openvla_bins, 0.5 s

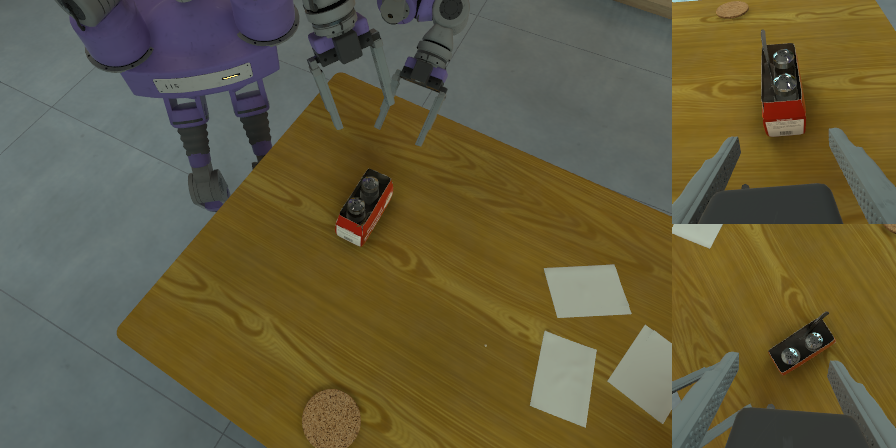R 43 -184 747, 31 69 65, -90 43 -3, 80. L 128 -186 937, -38 90 21, -87 -42 24, 80. Camera 1608, -2 -48 -88

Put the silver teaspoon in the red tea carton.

done
